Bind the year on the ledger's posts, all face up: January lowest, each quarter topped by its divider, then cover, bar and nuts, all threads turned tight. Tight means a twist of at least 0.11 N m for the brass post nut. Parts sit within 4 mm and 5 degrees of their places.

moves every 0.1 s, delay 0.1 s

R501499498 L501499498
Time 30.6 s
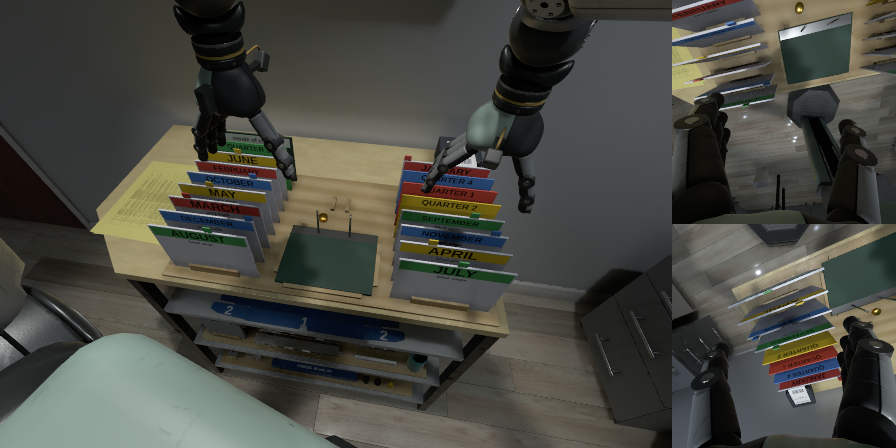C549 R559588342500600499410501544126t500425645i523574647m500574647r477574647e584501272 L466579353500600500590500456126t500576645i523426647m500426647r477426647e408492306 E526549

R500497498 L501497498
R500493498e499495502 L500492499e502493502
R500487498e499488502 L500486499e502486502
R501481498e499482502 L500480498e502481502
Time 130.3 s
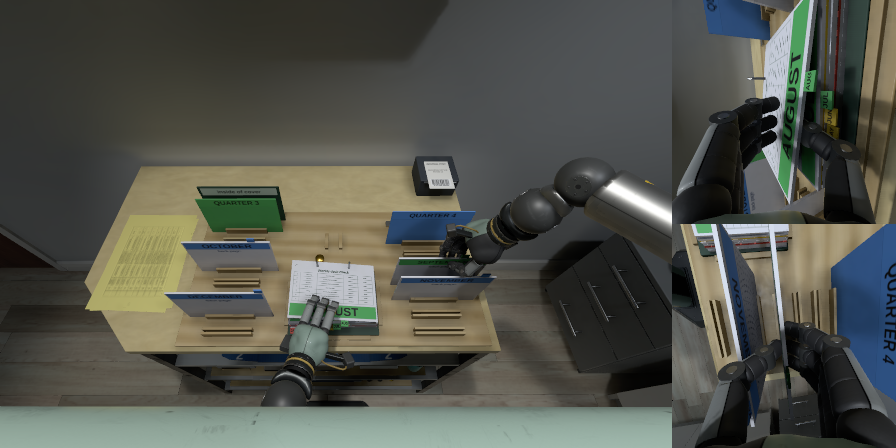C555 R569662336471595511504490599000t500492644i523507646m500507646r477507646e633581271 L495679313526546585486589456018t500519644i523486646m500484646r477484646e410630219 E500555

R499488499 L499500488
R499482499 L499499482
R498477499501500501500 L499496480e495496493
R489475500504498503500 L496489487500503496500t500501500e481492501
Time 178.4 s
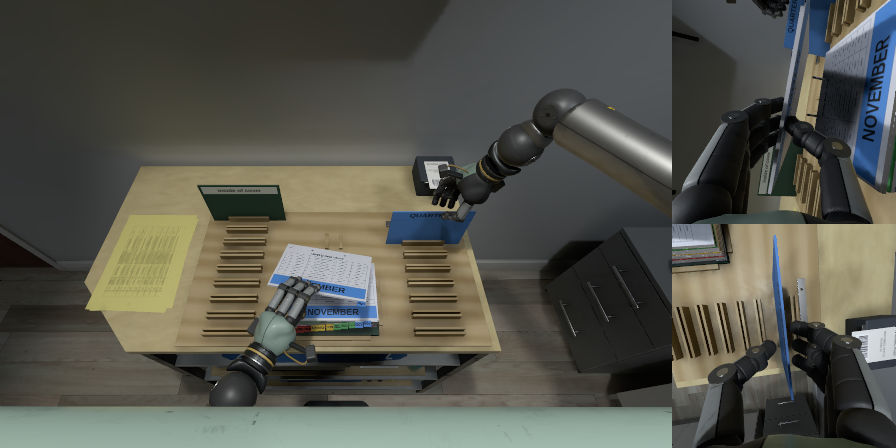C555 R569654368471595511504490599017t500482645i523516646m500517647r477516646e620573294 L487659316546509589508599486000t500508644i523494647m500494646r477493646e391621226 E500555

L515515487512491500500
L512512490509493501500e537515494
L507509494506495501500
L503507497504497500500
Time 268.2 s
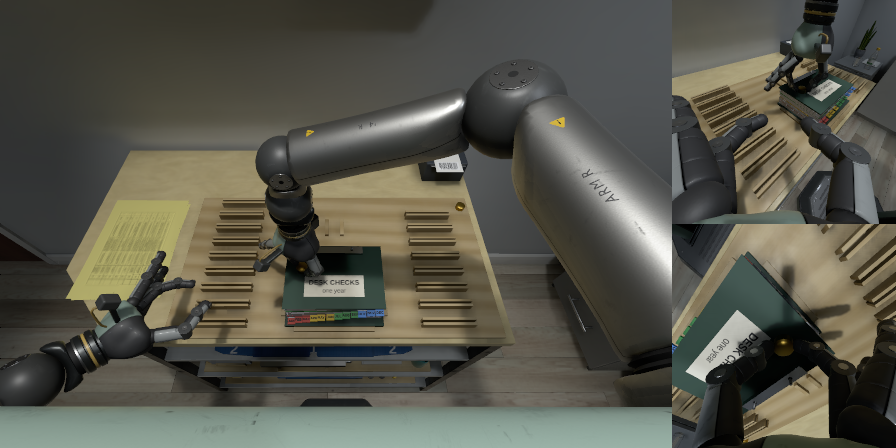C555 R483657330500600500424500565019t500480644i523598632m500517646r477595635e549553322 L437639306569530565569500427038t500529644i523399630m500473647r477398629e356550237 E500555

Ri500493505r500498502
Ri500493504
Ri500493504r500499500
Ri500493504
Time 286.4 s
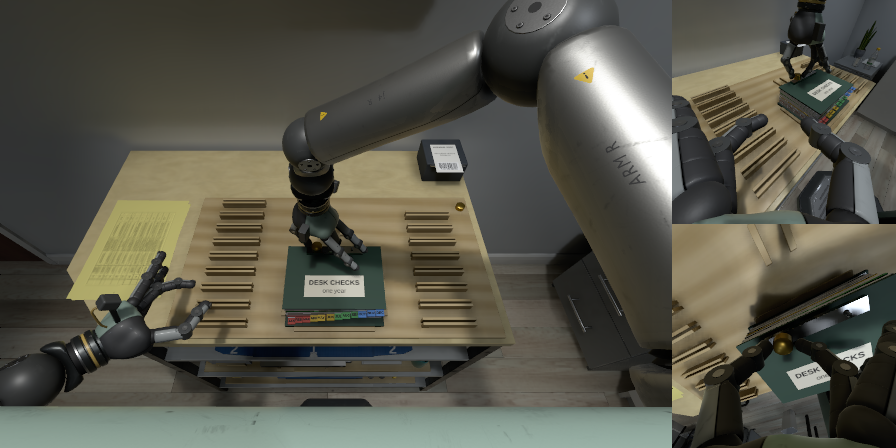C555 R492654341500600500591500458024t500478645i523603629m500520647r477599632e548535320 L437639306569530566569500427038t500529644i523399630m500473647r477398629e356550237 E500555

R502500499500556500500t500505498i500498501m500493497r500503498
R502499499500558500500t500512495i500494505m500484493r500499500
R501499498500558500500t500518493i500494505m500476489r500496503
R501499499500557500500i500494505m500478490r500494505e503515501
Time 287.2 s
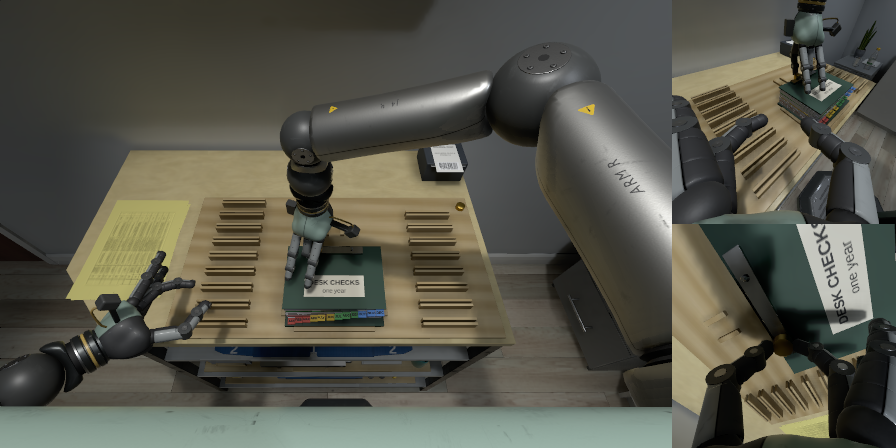C555 R492654341500600500451500413019t500480645i523593637m500516645r477592638e556550322 L437639306569530566569500427038t500529644i523399630m500473647r477398629e356550237 E500555

R501499499499558500500i500493504r500495503e500508499
R501499499500558500500i500493504m500477490r500495503e497500500
R501499499500558500500i500493504r500495503e497500500
R501499499500558500500i500494503r500496502e498499499
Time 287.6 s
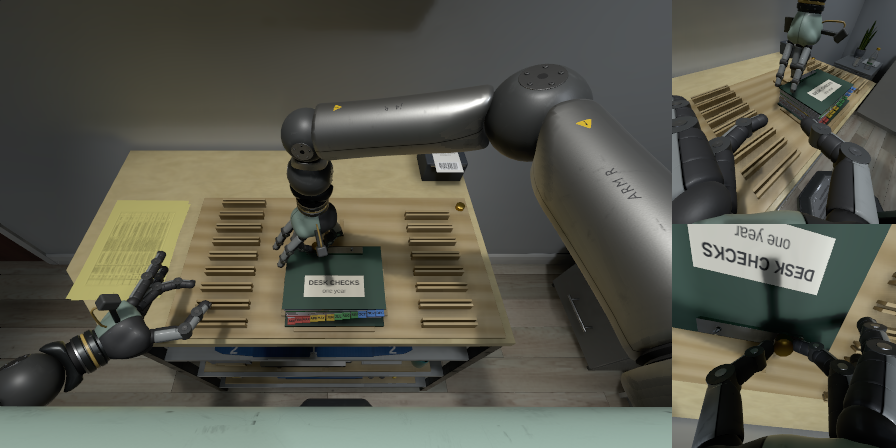C555 R492654342500600500401500483019t500480644i523584642m500517646r477586641e557554322 L437639306569530565569500427038t500529644i523399630m500473647r477398629e356550237 E500555

R502499500500558501500e500499500
R502499500500558501500e499501501
R502499499499559500500r500498501
R502499499499559500500
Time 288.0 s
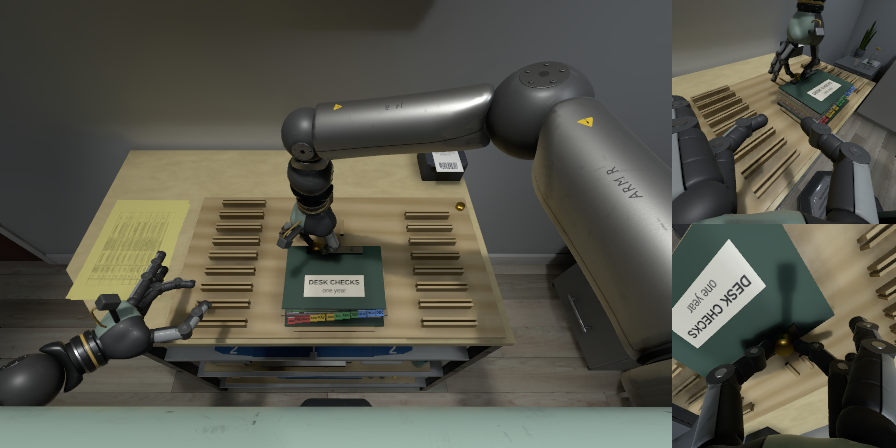C555 R492654342500600500424500565019t500480644i523579645m500517646r477582643e557554322 L437639306569530565569500427038t500529644i523399630m500473647r477398629e356550237 E500555

R502499499500545500500e502510499
R502499499500521500500
hold
R502499499
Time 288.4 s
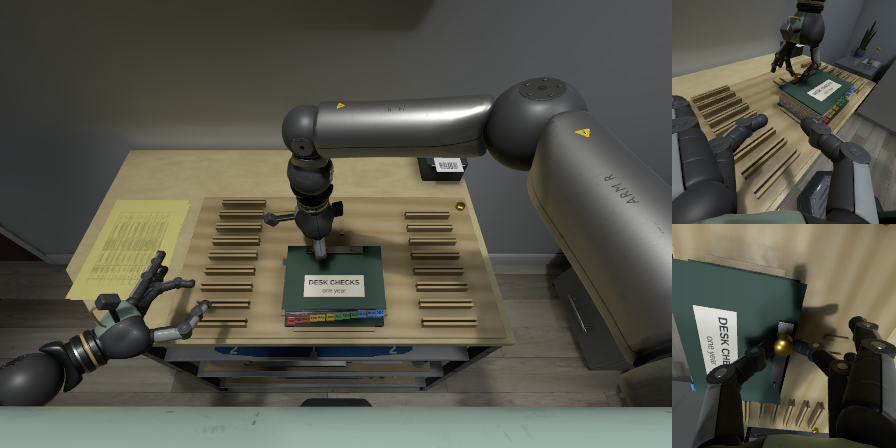C555 R492654342500600500477500597019t500480644i523579645m500517646r477581644e558558322 L437638306569530565569500427038t500529644i523399630m500473647r477398629e356550237 E500555

hold
R502499499500498500500t500508497m500488495
R501499499501496500500t500501500m500499500
R501499499501488500500t500499500m500501500
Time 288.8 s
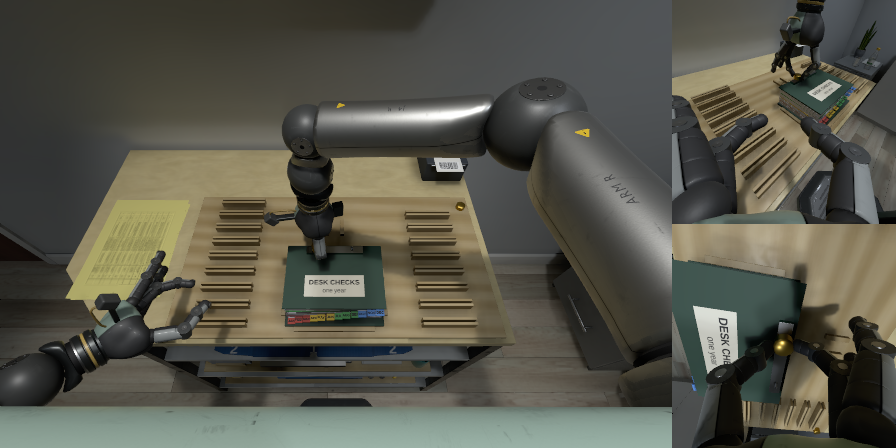C555 R492654342500600500477500597019t500480645i523579645m500517646r477581644e558558322 L437638306569530566569500427038t500529644i523399630m500473647r477398629e356549237 E500555

R501499499500476500500e494483500
R501499499500464500500t500499500
R500499499500452500500t500499500m500500499e492483501
R499499498500446500500t500498500m500501500
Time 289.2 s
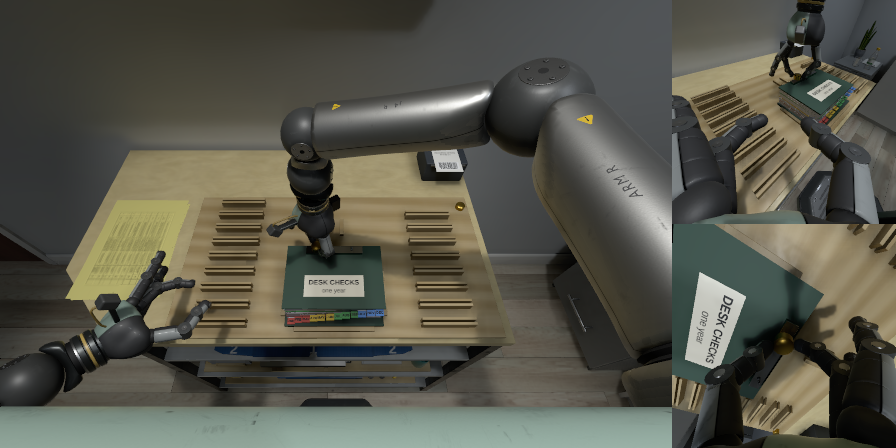C555 R492654342500600500439500579023t500478645i523579645m500519646r477581644e556552322 L436639306569530566569500427038t500529644i523399630m500473647r477398629e356550237 E500555

R500499498500443500500m500501500
R501499498500443500500
R501499498501444500500i500507497m500502500r500506497
R501499498501443500500i500514492r500513492
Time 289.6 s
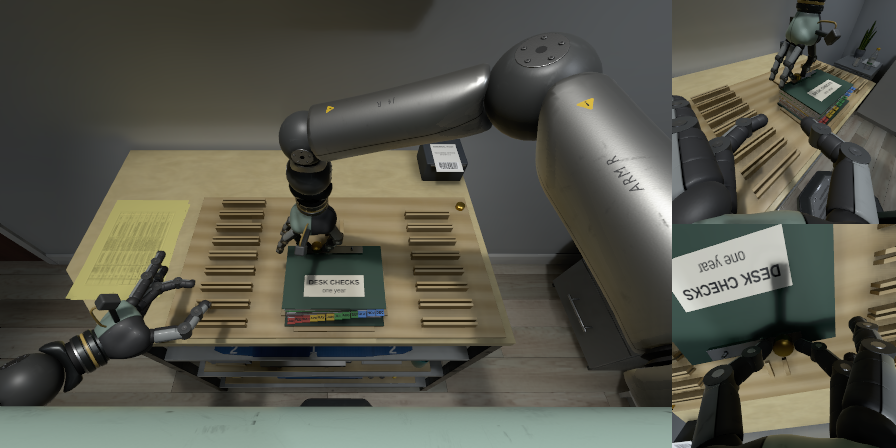C555 R491654342500600500400500495026t500477645i523580644m500520646r477582644e553545322 L436638306569530566569500427038t500529644i523399630m500473647r477398629e356550237 E500555

R501499498500444500500i500516490r500516489e489482497
R501499499500444500500i500513491m500501501r500514490
R501499499500443500500i500510492r500509493
R501499498500443500500
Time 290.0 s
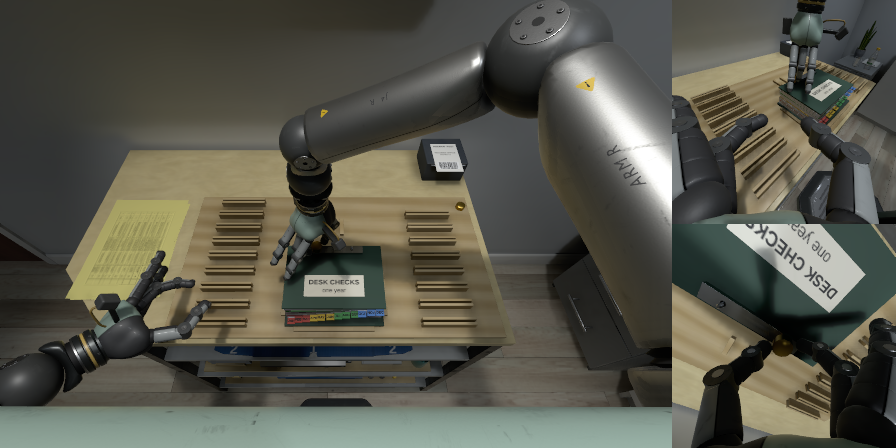C555 R492654341500600500430500428028t500476645i523596635m500522646r477598633e550539321 L436638306569530566569500427038t500529644i523399630m500473647r477398629e356549237 E500555

R501499499501443500500
R502499499501444500500i500502499e492490497
R502499499500443500500e499499500
R502499499500443500500i500501500r500501499e499500500
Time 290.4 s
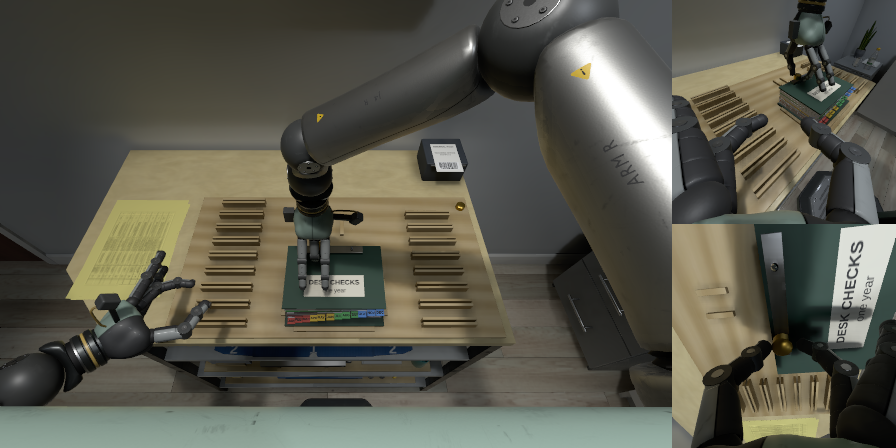C555 R492654341500600500510500400028t500476645i523601630m500522647r477600631e546533319 L437639306569530566569500427038t500529644i523399630m500473647r477398629e356550237 E500555

R502499499500444500500e500500500
R501499499501443500500r500501499e499501500
R501499499501443500500i500501499e499501500
R501499499500457500500e501504501
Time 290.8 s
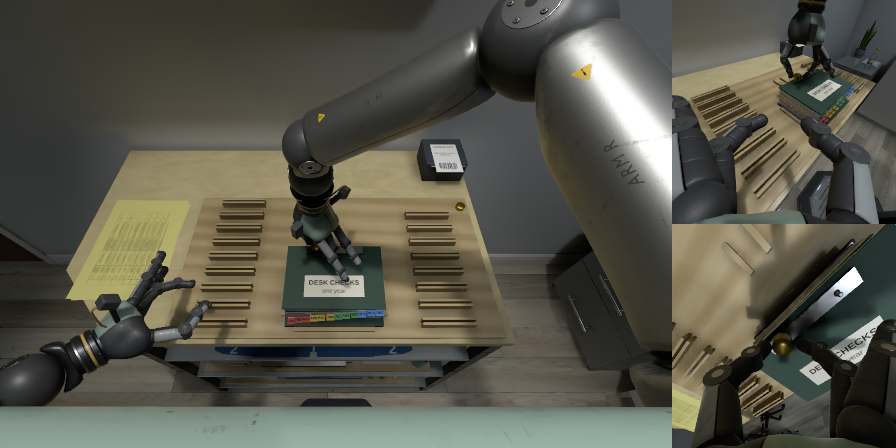C555 R492654341500600500582500443028t500476645i523601631m500522647r477601630e546533319 L436639306569530565569500427038t500529644i523399630m500473647r477398629e356550237 E500555

R501499500500480500500i500502498r500501499
R502500499500495500500
Ri500503497
R501499499
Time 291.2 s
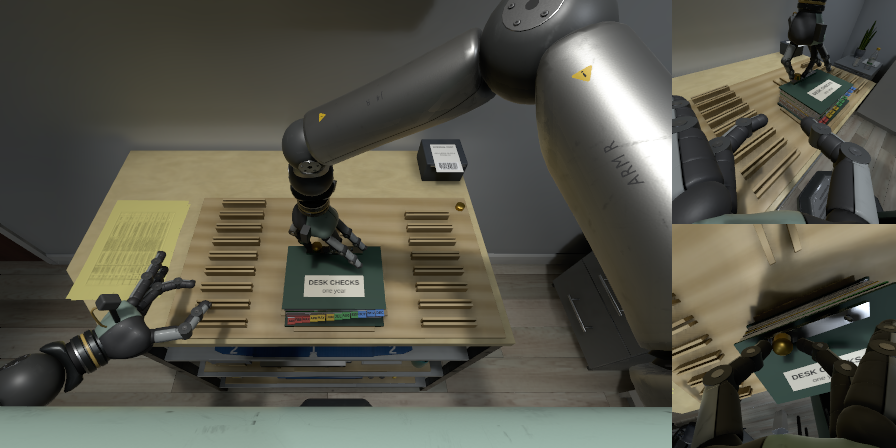C555 R492654341500600500595500468028t500476645i523600631m500522647r477602629e547534320 L436639306569530565569500427038t500529644i523399630m500473647r477398629e356550237 E500555

R500499499500505500500t500504500i500502498m500496500
R500499499500514500500t500505500m500494500
R501499499500528501500t500505500
R502499500500542500500t500502499m500497499
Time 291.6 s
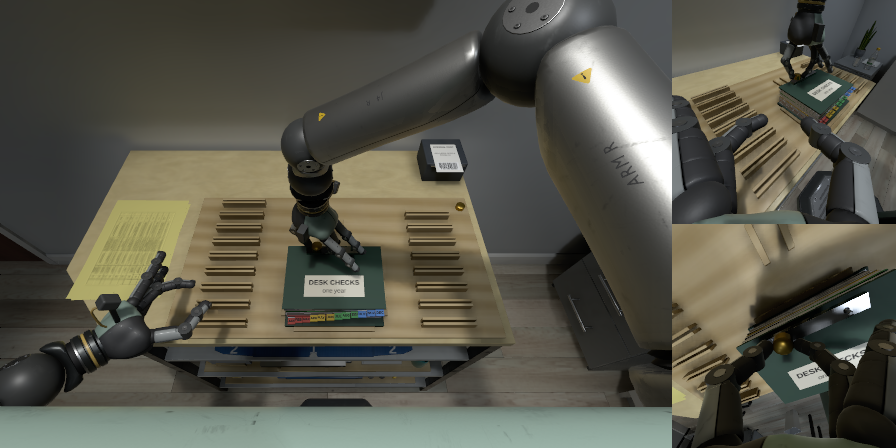C555 R492654341500600500589500454022t500479645i523600632m500519647r477602629e547535320 L437639306569530566569500427038t500529644i523399630m500473647r477398629e356550237 E500555

R502500499500550500500t500507497i500501499m500488495r500497503
R501500499500553500500t500514495i500498502m500480491r500495504
R501499499500553500500t500517493i500495504m500476489r500494505
R501499499500553500500i500494505r500494505e506516502
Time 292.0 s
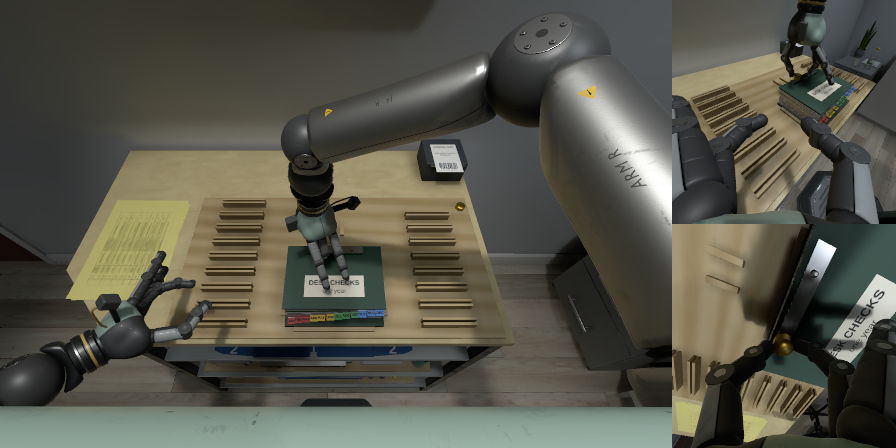C555 R492654341500600500534500406019t500480645i523598634m500517646r477599632e552542322 L437639306569530565569500427038t500529644i523399630m500473647r477398629e356550237 E500555

R501499499500554500500t500517493i500494505m500476489r500494505
R501499498500553500500i500495504r500493505
R501498498499553500500r500493504e503514501 Le499501500
R501499499499553501500i500497502r500493504
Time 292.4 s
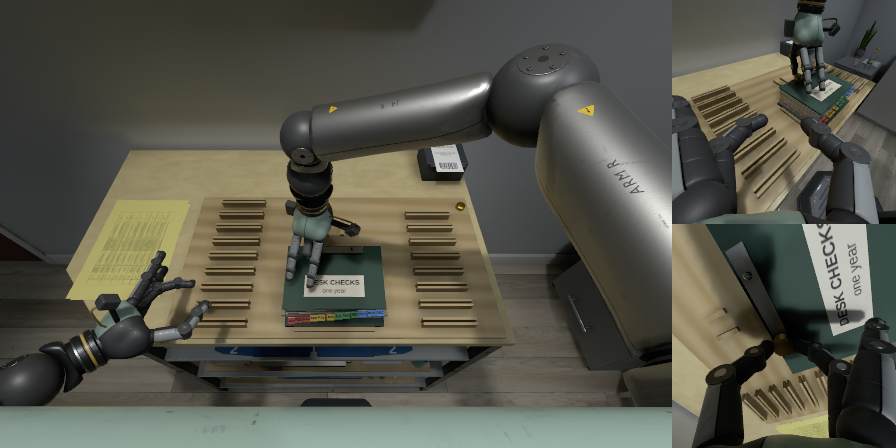C555 R492654341500600500456500410018t500480644i523591639m500516646r477592638e555549322 L437639306569530565569500427038t500529644i523399630m500473647r477398629e356550237 E500555

R501499499500553500500r500493504e500509500
R501498499500553500500r500493504e498503500
R501499499500553500500r500493504e496497500
R501499499500553501500r500494503
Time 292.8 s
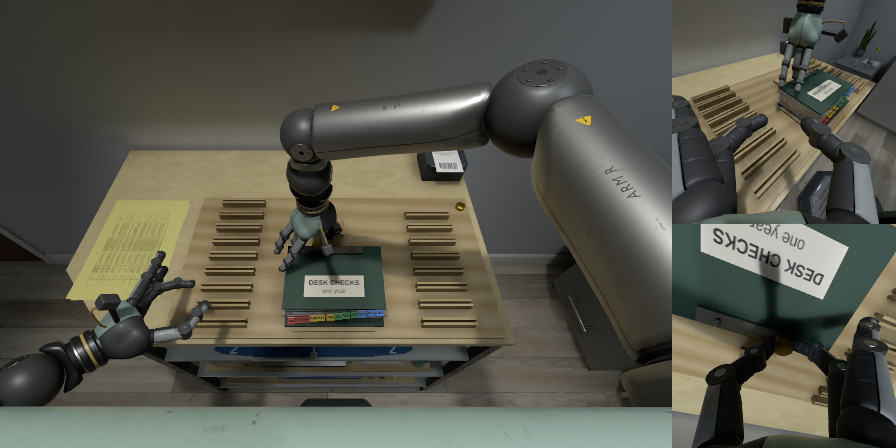C555 R492654342500600500402500479018t500480644i523587641m500517646r477582643e556552322 L437639306569530565569500427038t500529644i523399630m500473647r477398629e356550237 E500555

R501498499500552501500e499500501
R501498499499553501500e498500501
R501499499499553500500e496498500
R501499499500553500500e498502500
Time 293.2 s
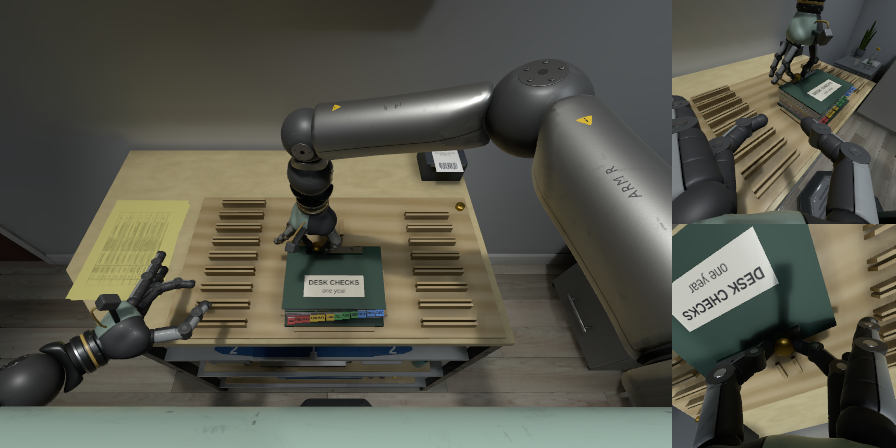C555 R492654342500600499417500556018t500480644i523587641m500517646r477579645e556553322 L436639306569530565569500427038t500529644i523399630m500473647r477398629e356550237 E500555

R501498499500552500500e498499500
R501498499500553501500
R501499499500541500500
R501499499500520500500
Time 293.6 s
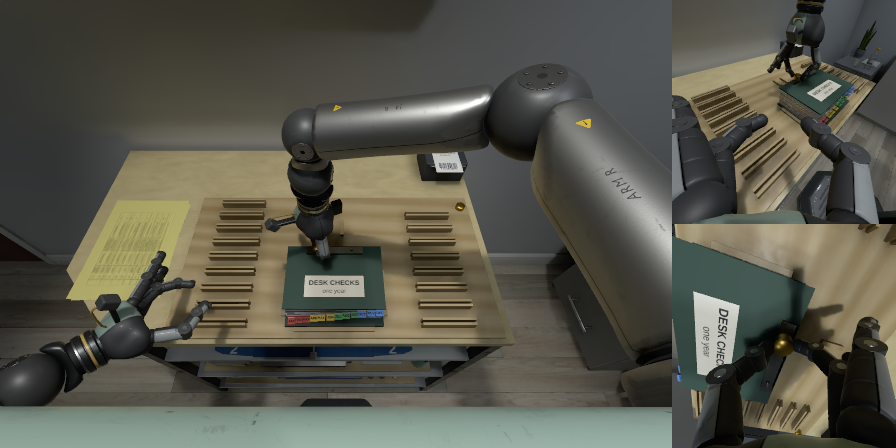C555 R492655342500600500470500595018t500480644i523587642m500517646r477579645e557554322 L436639306569530566569500427038t500529644i523399630m500473647r477398629e356550237 E500555

Rt500514495m500479491r500499500
Rt500509497m500487495r500498501
hold
R501498499500499500500t500505499i500501499m500493498r500500501
R501499499500496500500t500501500i500501500m500499500r500501500e497496500
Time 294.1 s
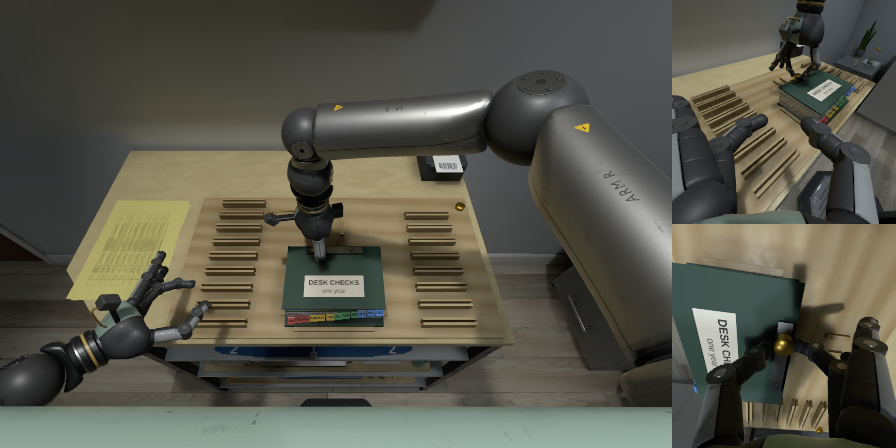C555 R492654342500600500479500598019t500480644i523587642m500517646r477577646e557556322 L436639306569530566569500427038t500529644i523399630m500473647r477398629e356550237 E500555

R501499499500488500500t500500499m500500499e496492500
R501499499500477500500t500500499i500501499m500500499r500500499
R501499499501464500500t500499500m500500499
R500499499501452500500t500499500i500499501m500501500
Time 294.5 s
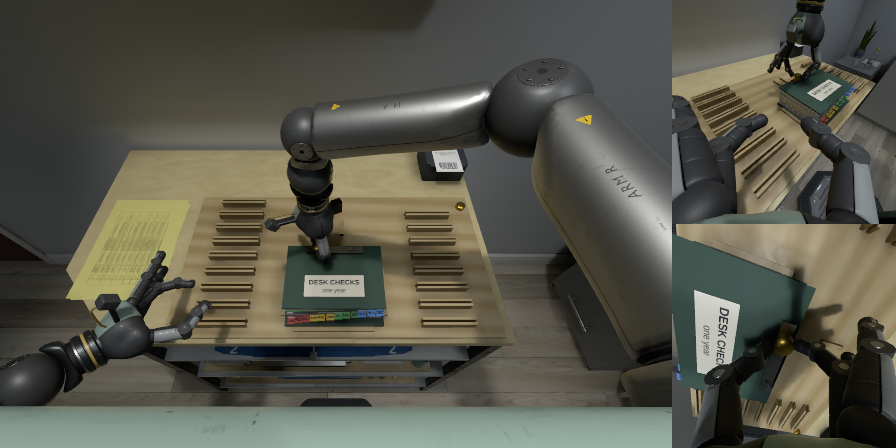C555 R492654342500600500455500589023t500478644i523586641m500519646r477577645e556553322 L436639306569530565569500427038t500529644i523399630m500473647r477398629e356550237 E500555

R501499499500446500500t500498500i500498502m500502500e492486499
R501499498500444500500i500499501
R500499498500444500500i500502499r500502499e492482499
R500500498500443500500i500509494m500502500r500511494
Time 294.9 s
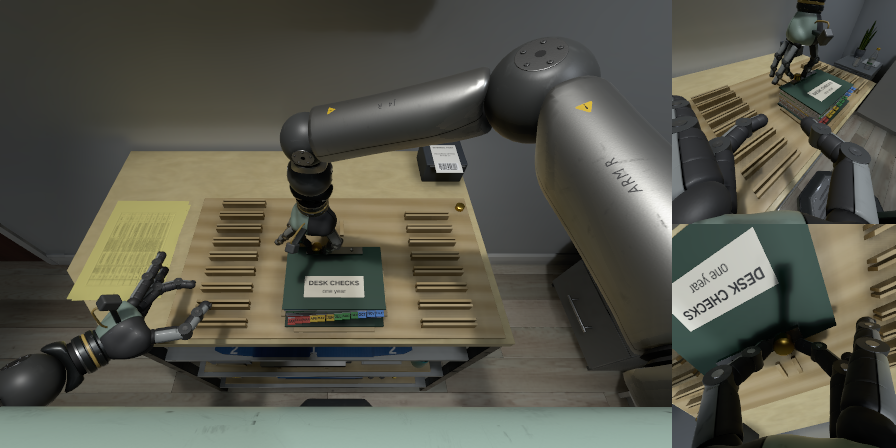C555 R491655342500600500404500528026t500477645i523586642m500520646r477578645e554547322 L436639306569530566569500427038t500529644i523399630m500473647r477398629e356550237 E500555

R501499499501443500500i500510493r500514492
R501499498501444500500i500507495r500517489e488481496
R502499498500444500500i500509493
R502498498500443500500i500507494
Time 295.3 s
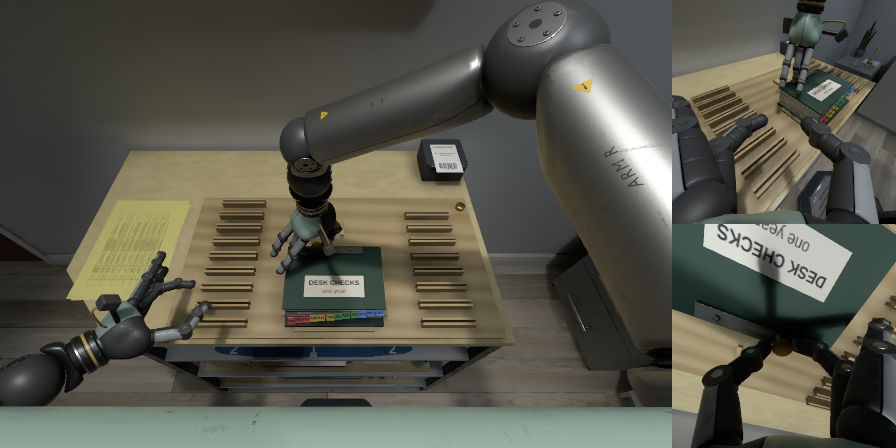C555 R491654342500600500416500445028t500476645i523595636m500522646r477593636e550539321 L437639306569530565569500427038t500529644i523399630m500473647r477398629e356550237 E500555

R501498499501444500500i500504496r500504498
R501499499501443500500i500504496e491492497
R502500499500442500500r500504497e498501500
R502500499500443500500i500503498e501503501
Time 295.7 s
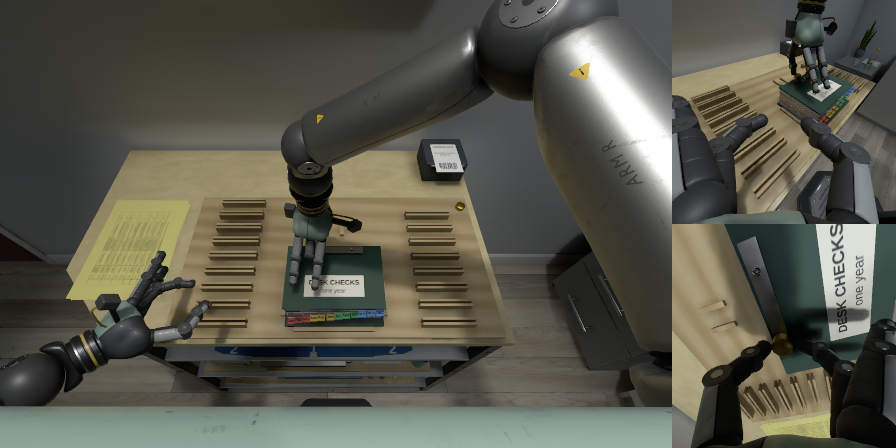C555 R492654341500600500487500401028t500476645i523598634m500522646r477600632e546533319 L437639306569530566569500427038t500529644i523399630m500473647r477398629e356550237 E500555

R502499499501443500500e497498499
R501499499501443500500i500504496e496499499
R501499499500444500500e498502500
R502499500500443500500e500504501
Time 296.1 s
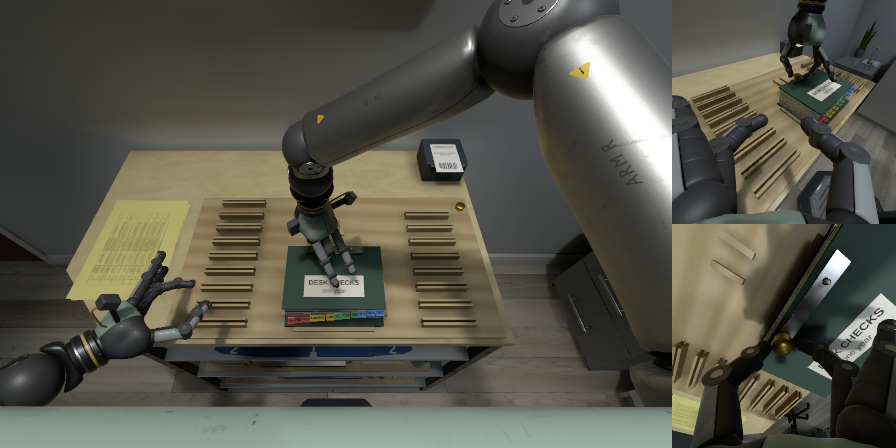C555 R492654341500600500567500426028t500476645i523600631m500522646r477602629e546532319 L436639306569530566569500427038t500529644i523399630m500473647r477398629e356550237 E500555

R502499500501456500500
R501499499501479500500i500501499e499501500
R501499499500495500500
hold
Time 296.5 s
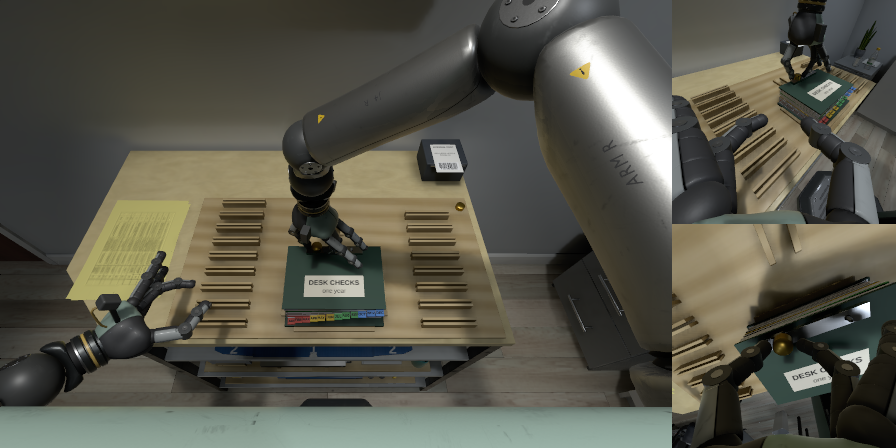C555 R492654342500600500595500468028t500476645i523602629m500522646r477602629e546533319 L437639306569530565569500427038t500529644i523399630m500473647r477398629e356550237 E500555

R501499499
R500499498500506500500t500503500m500498500e503507502
R500499498500515500500t500504500m500496500e508514504
R501500499500529500500
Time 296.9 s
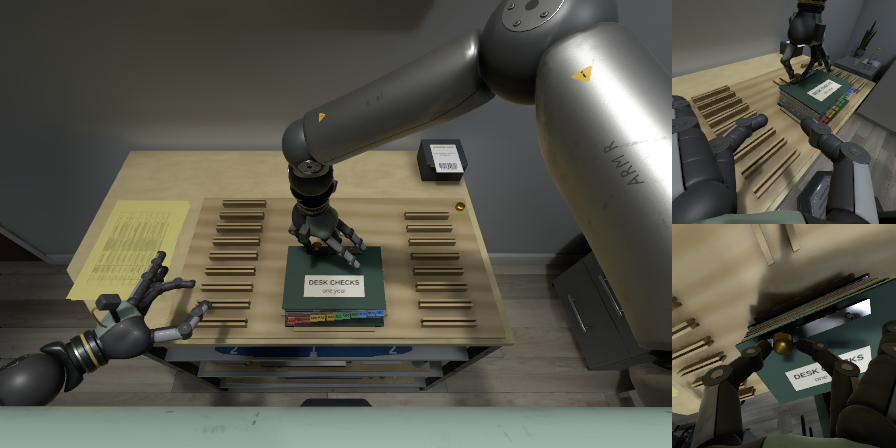C555 R492654342500600500593500462026t500477645i523602629m500521646r477602629e547534320 L437639306569530566569500427038t500529644i523399630m500473647r477398629e356550237 E500555

R501500499500545500500t500499500m500496500
R502499499500555500500m500496500
R501499498500558500500t500506499i500499502m500492498r500499501
R500500499500558500500t500513496i500496503m500484494r500494505
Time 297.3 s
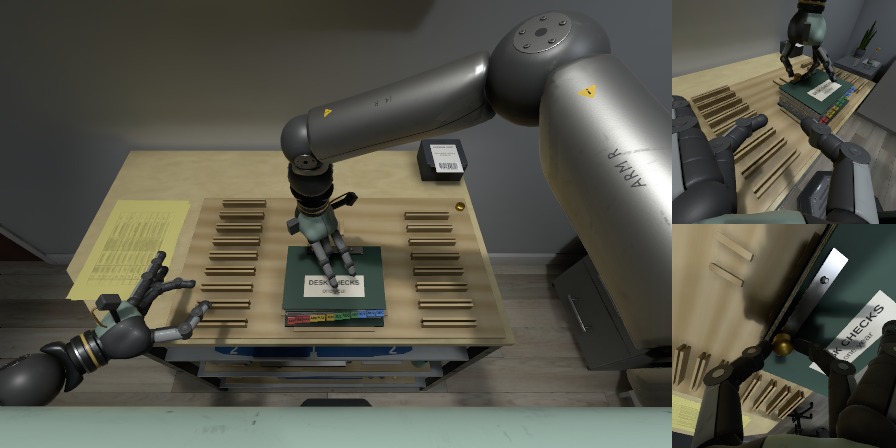C555 R492654341500600500547500412023t500477645i523602629m500518646r477602629e552542322 L437639306569530565569500427038t500529644i523399630m500473647r477398629e356550237 E500555

R500500499500557500500t500518493i500494505m500477489e504513502
R501499499500557501500i500494505r500494505
R501499499500557500500t500518493i500494505m500477489r500494505e503513501 Le500500500
R501499499499558500500t500517494i500494505r500493505
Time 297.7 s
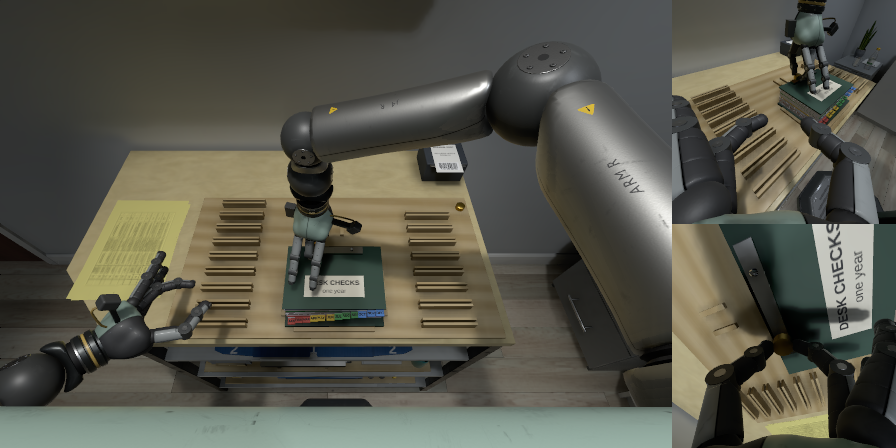C555 R492654341500600500463500407019t500480644i523597634m500516646r477596635e555549322 L437639306569530565569500427038t500529644i523399630m500473647r477398629e356550237 E500555

R501499499500559500500i500493505r500493505
R501499499500558501500i500493504r500495504e503512500
R501499499500558501500i500493504r500495503e500502500
R501499499500558500500i500493504r500498501e496499500
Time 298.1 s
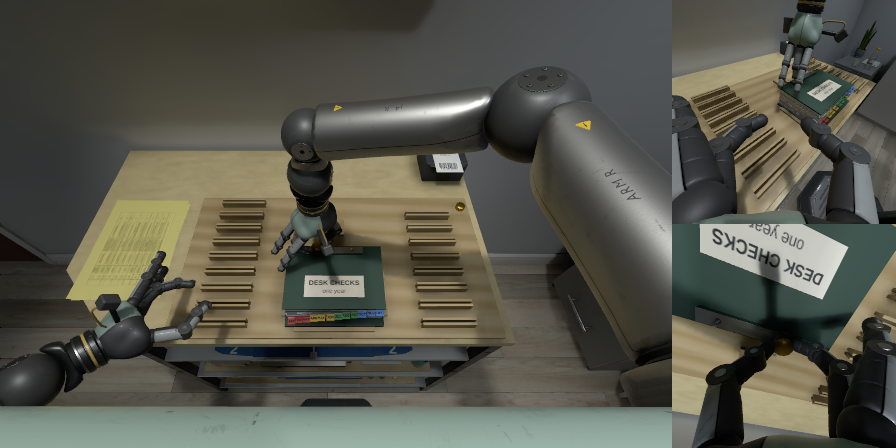C555 R491654342500600500405500470018t500480644i523588640m500517646r477590640e557555322 L436639306569530566569500427038t500529644i523399630m500473647r477398629e356550237 E500555

R501499499499558500500i500493504r500501500e496498500
R501499499499559501500i500493503e500502500
R501499499500559501500e499502501
R501499499500559500500i500497501r500500499
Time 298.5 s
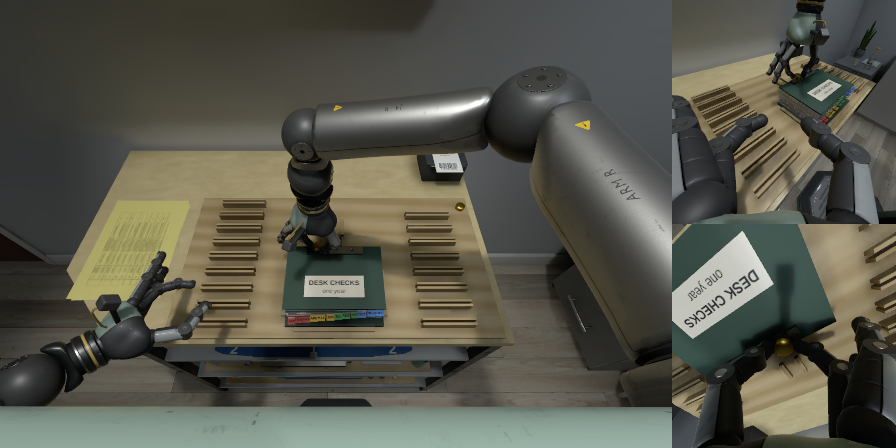C555 R492654342500600500417500555018t500480644i523580644m500517646r477587641e557555322 L437639306569530565569500427038t500529644i523399630m500473647r477398629e356550237 E500555

R501499499500558500500r500498501e501511499
R501499499500548500500r500496502
R501499499500524500500r500494503
hold
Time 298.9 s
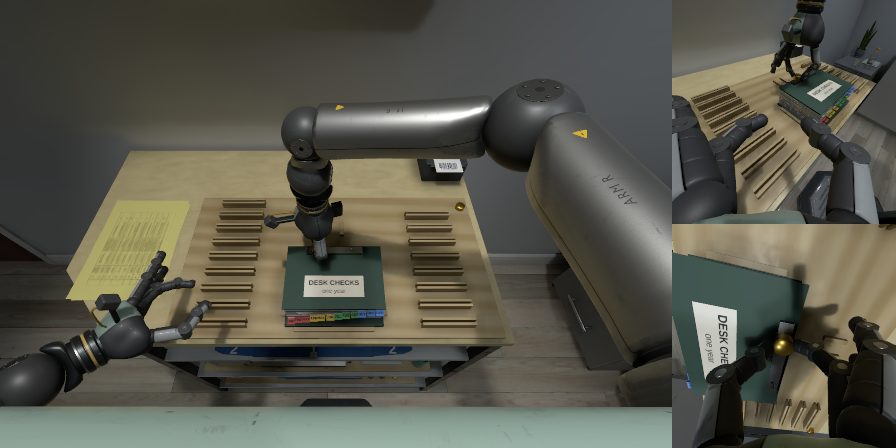C555 R491654342500600500477500597018t500480644i523578645m500517646r477585642e557558322 L436639306569530566569500427038t500529644i523399630m500473647r477398629e356550237 E500555

hold
R501499499500497501500t500513495m500481492r500497501
R501499499500493500500t500505499m500492498r500499500
R500499499500483500500t500499500m500500501r500502499e493488501
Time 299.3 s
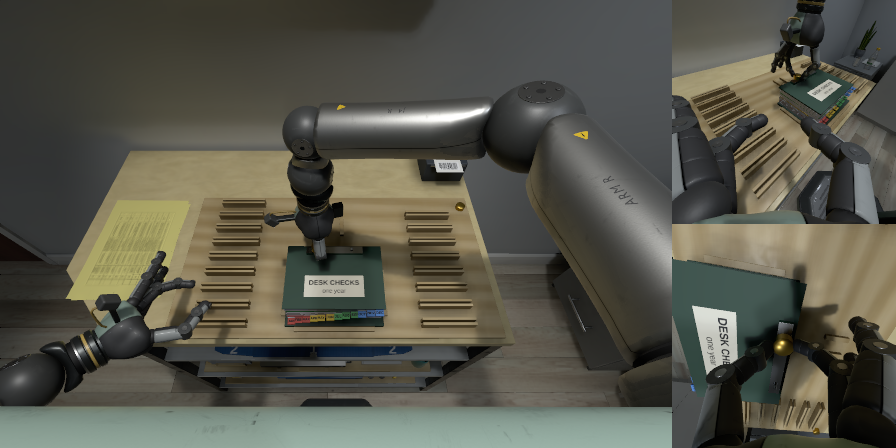C555 R492654342500600500476500597019t500480644i523578645m500517646r477580644e558559322 L436639306569530565569500427038t500529644i523399630m500473647r477398629e356550237 E500555

R500499499500471500500m500501500e493480500
R500499499501458500500
R500500498501448500500t500500499m500500499e493483501
R501500498500444500500t500498499m500502499
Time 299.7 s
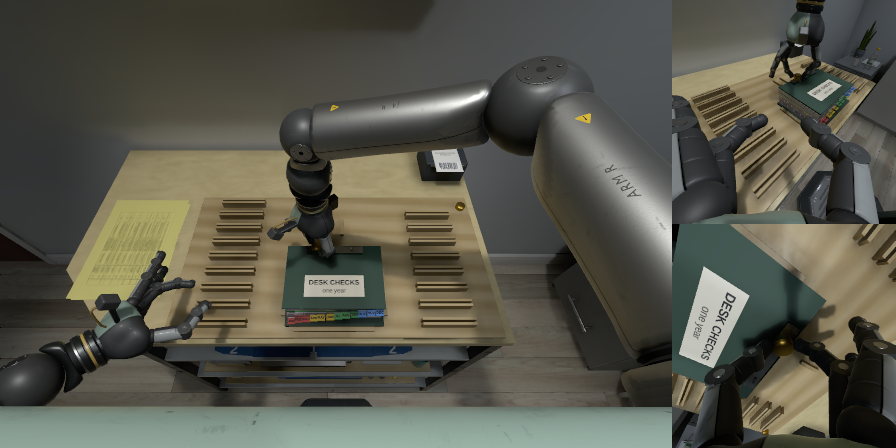C555 R491654342500600500431500572023t500478645i523578645m500519646r477582643e556552322 L436639306569530566569500427038t500529644i523399630m500473647r477398629e356550237 E500555

R502499499500444500500
R501499499500444500500
R501499498501444500500i500508496m500502500r500507496
R501499498501444500500t500500501i500513493m500502501r500513492
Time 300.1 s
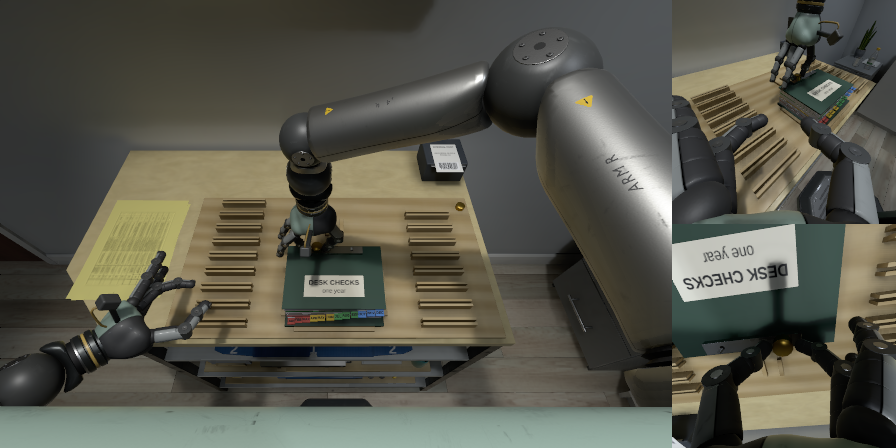C555 R491654342500600500400500495026t500476644i523578644m500520646r477582643e553545322 L436639306569530565569500427038t500529644i523399630m500473647r477398629e356550237 E500555

R501499498500444500500i500514492r500513492
R501499499500443500500i500512492r500511492
R501499499501443500500i500509493r500507495e488483496
R501499499501443500500i500507495
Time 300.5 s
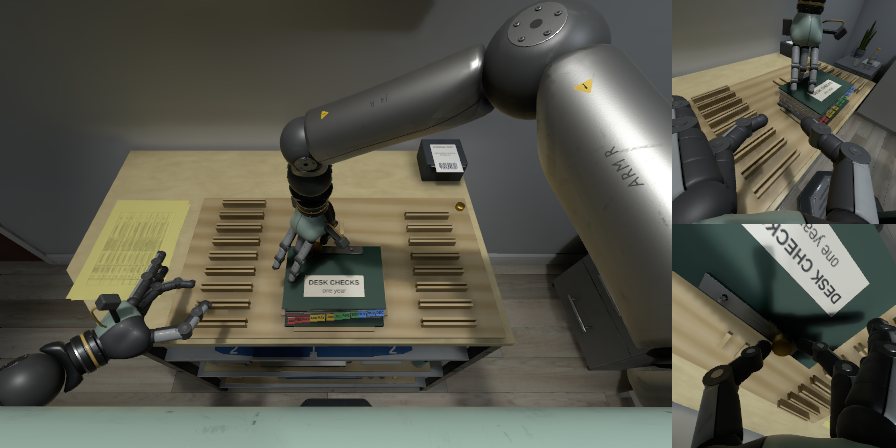C555 R491654342500600500438500421028t500476645i523594636m500522647r477597634e550539321 L436639306569530566569500427038t500529644i523399630m500473647r477398629e356550237 E500555

R502499498500443500500i500505497r500503498
R502499498500443500500i500503498e495495498
R502499499501443500500i500502499r500501499e499501500
R502499499501444500500r500502498e501503501
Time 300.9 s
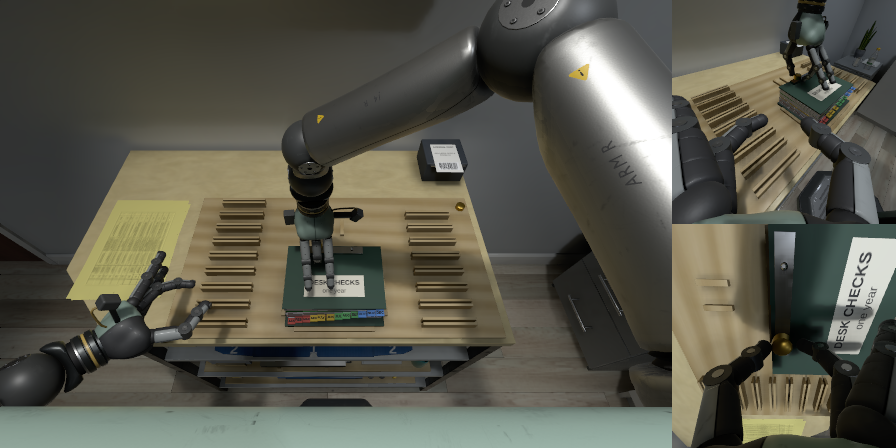C555 R492654341500600500519500402028t500476645i523601631m500522647r477600631e546533320 L437639306569530565569500427038t500529644i523399630m500473647r477398629e356550237 E500555

R501499500501443500500e498501500
R501499500500442500500i500501499e496499499
R501499499500447500500r500503497e499502500
R501499499501467500500e502504501
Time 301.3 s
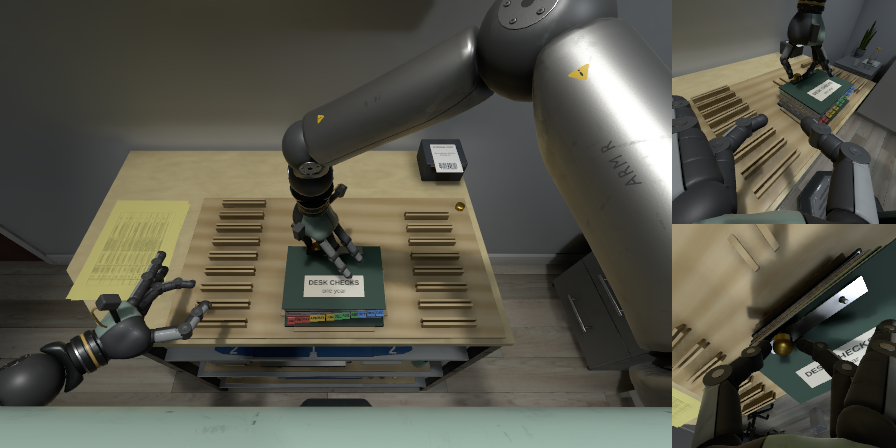C555 R492654342500600500587500450028t500476645i523600631m500522647r477600632e546533319 L436639306569530566569500427038t500529644i523399630m500473647r477398629e356550237 E500555

Ri500503497r500504496
Rr500503497
hold
R501499499500502500500t500502500i500502498m500498500
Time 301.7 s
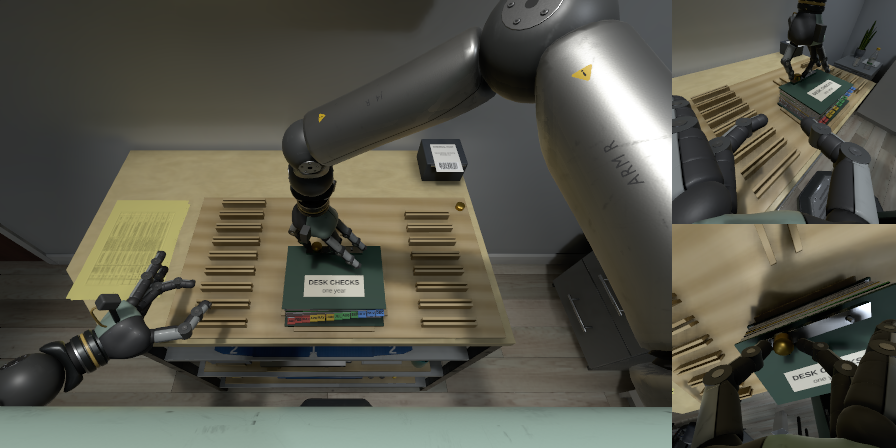C555 R492654342500600500595500468028t500476645i523600631m500522647r477600632e547534320 L437639306569530565569500427038t500529644i523399630m500473647r477398629e356550237 E500555

R501499499500510500500t500505500m500495500
R501500499500521500500t500505500
R501500498499537500500t500505500m500495500
R501499498499551500500t500504498m500495498r500503497
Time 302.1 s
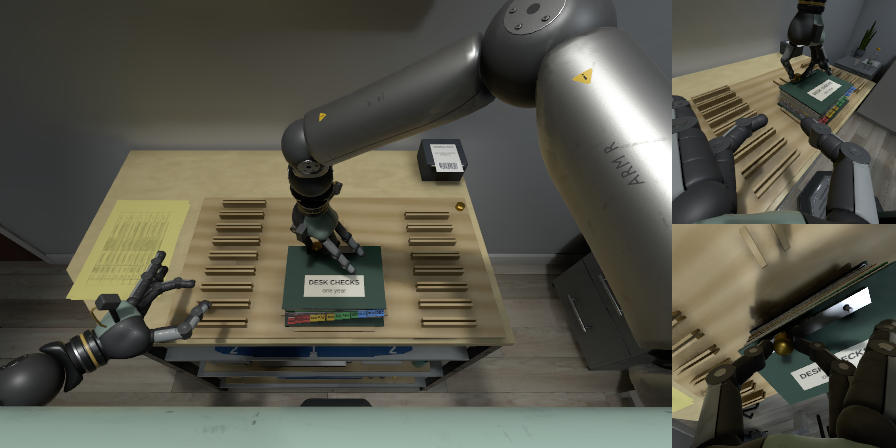C555 R492654342500600500585500447022t500479645i523600632m500519647r477599632e548535320 L437639306569530566569500427038t500529644i523399630m500473647r477398629e356550237 E500555

R502499499500558500500t500510496i500499500m500486494r500500499
R502500499500559500500t500516493i500497503m500478490r500497502
R502499499500558500500t500517493i500494504m500478490r500495504
R502499499500558500500t500518493i500495504m500477490r500496503e506516502
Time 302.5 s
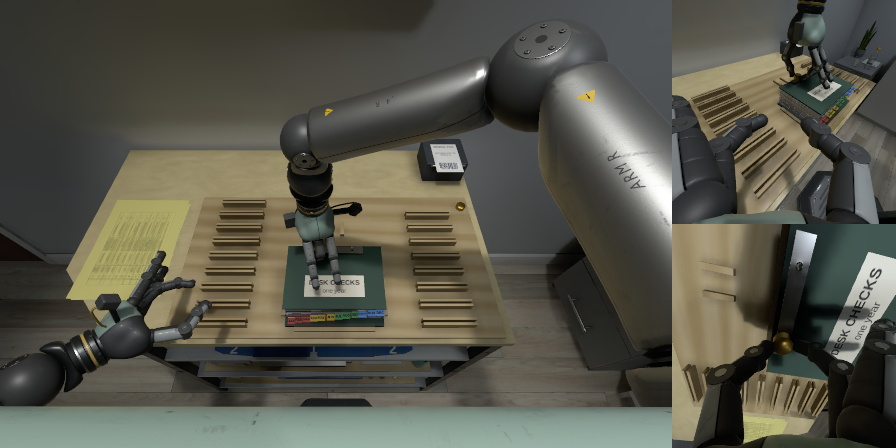C555 R491654341500600500515500401019t500480645i523596635m500516646r477594636e553543322 L437639306569530565569500427038t500529644i523399630m500473647r477398629e356550237 E500555

R502499499500559500500i500494504r500497502
R502499498500560500500i500493504
R502499498499559500500i500495503
R502499498499559500500i500494503r500501499e503515499
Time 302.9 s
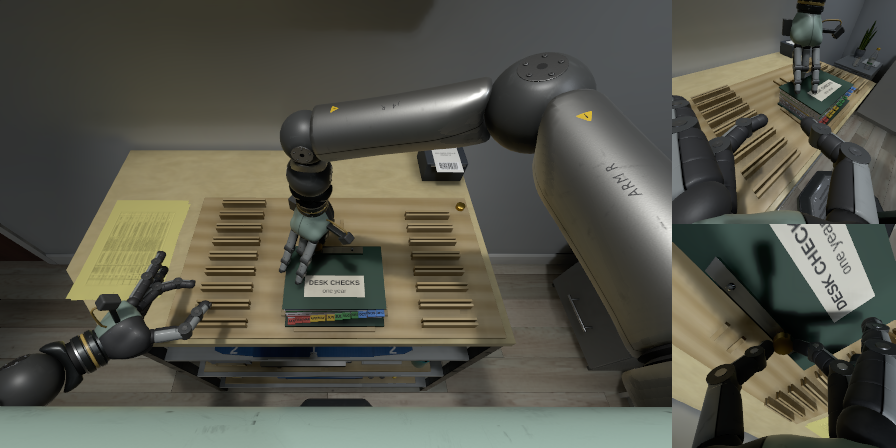C555 R491654342500600500432500426018t500480645i523588640m500516646r477587641e556551322 L437639305569530565569500427038t500529644i523399630m500473647r477398629e356550237 E500555

R502499497500558500500i500494503e498503500
R501499497500558500500e497501500
R501499497499558501500i500494503e498502501
R501499497499558501500e499499500
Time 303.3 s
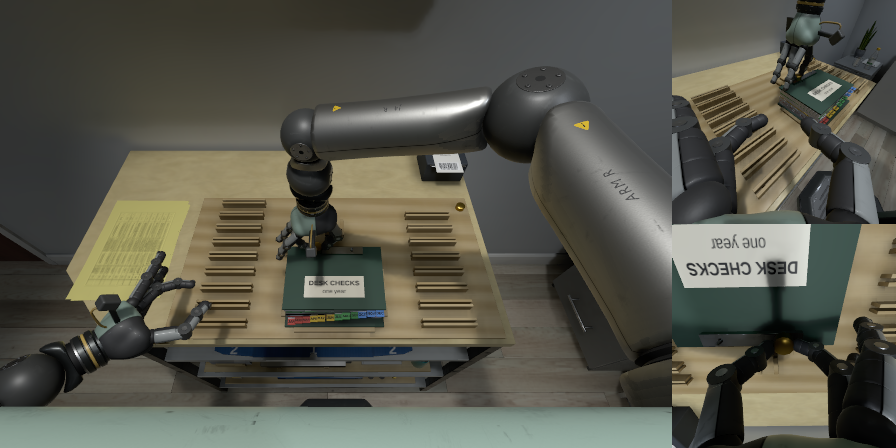C555 R492654342500600500400500506018t500481645i523582643m500517646r477585643e556554322 L437639305569530565569500427038t500529644i523399630m500473647r477398629e356550237 E500555

R500499497500558500500e496501500
R500499498500559500500e496499500
R500499498500558501500
R499499498500555501500e502510499
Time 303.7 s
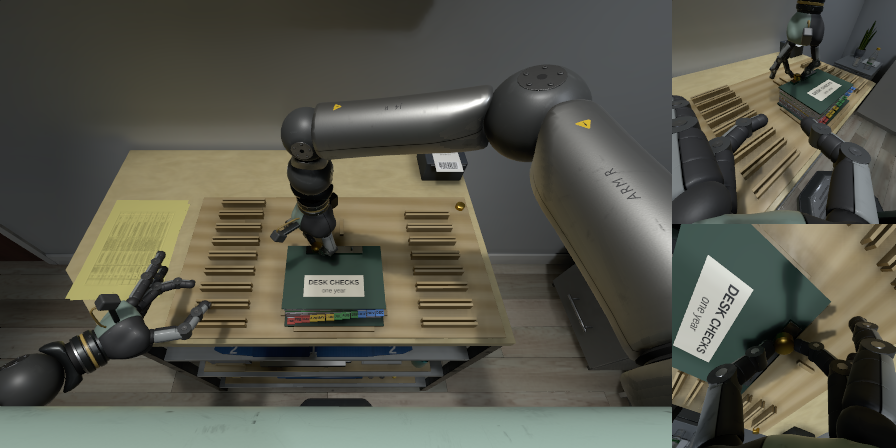C555 R492654342500600500441500581018t500481645i523579645m500517646r477584643e556554322 L436639306569530566569500427038t500529644i523399630m500473647r477398629e356550237 E500555

R499499498500534501500
R499499499500512500500
hold
hold
